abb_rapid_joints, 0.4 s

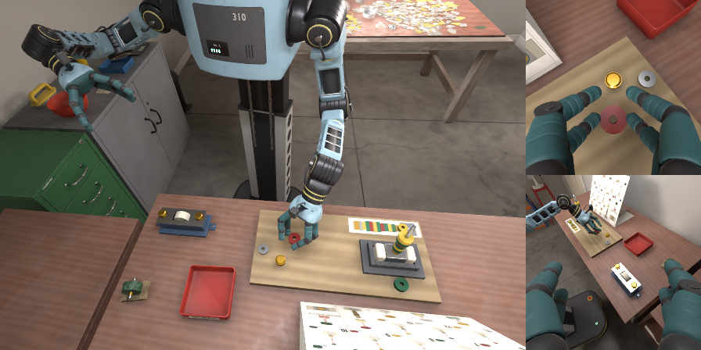R joints -15 61 30 126 -65 77 -129, 388 -237 383, 24 80 -55, 92 -37 -12, 112, tips 19 -66 131, 19 66 131, -19 66 131, -19 -66 131. L joints -16 11 10 115 -151 69 -118, 445 271 87, 53 -22 -82, -38 -92 0, 27, tips 19 22 131, 19 -21 131, -19 -23 131, -19 24 132. Torso joints 818. Base. Camera 784 346 775, -59 -26 -76, -34 94 -6
T_ROB_R: MoveAbsJ [-15.0,61.0,29.7,125.6,-64.6,77.3,-128.8], vmax, fine, tool0;
T_ROB_R: g_MoveTo 111.7;
T_ROB_R: Set_thumb [18.6,-65.8,131.2];
T_ROB_R: Set_index [18.6,65.7,131.2];
T_ROB_R: Set_middle [-18.6,65.7,131.2];
T_ROB_R: Set_ring [-18.6,-65.7,131.2];
T_ROB_L: MoveAbsJ [-15.6,10.6,9.7,114.6,-150.8,69.4,-118.3], vmax, fine, tool0;
T_ROB_L: g_MoveTo 26.7;
T_ROB_L: Set_thumb [18.6,21.8,131.4];
T_ROB_L: Set_index [18.6,-21.2,130.8];
T_ROB_L: Set_middle [-18.6,-23.5,131.5];
T_ROB_L: Set_ring [-18.6,23.7,131.6];
Set_torso [817.5];
Set_base [0.0,0.0,0.0];

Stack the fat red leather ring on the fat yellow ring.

T_ROB_R: MoveAbsJ [-15.0,61.0,29.6,125.6,-64.6,77.3,-128.8], vmax, fine, tool0;
T_ROB_L: MoveAbsJ [-15.5,15.7,23.4,122.9,-143.6,80.9,-113.3], vmax, fine, tool0;
T_ROB_L: g_MoveTo 27.3;
T_ROB_L: Set_thumb [18.6,22.1,131.2];
T_ROB_L: Set_index [18.6,-21.5,130.7];
T_ROB_L: Set_middle [-18.6,-17.3,130.9];
T_ROB_L: Set_ring [-18.6,18.3,130.6];
Set_base [-0.1,0.1,0.0];
